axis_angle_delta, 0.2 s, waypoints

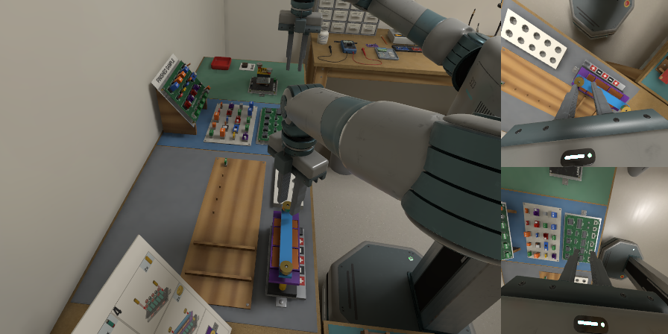R 557 -317 234, 1 1 -100, -100 -7 -1, 28. L 520 206 132, 0 0 -100, -71 71 0, 33. Base. Camera 539 695 669, 11 -74 -67, -98 -17 3

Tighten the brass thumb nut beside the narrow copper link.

right position: 0.0 0.0 0.0
left position: 0.1 -1.6 -0.6; rotation: 0.00 0.00 1.00 28.0
base: 0.0 0.0 0.0
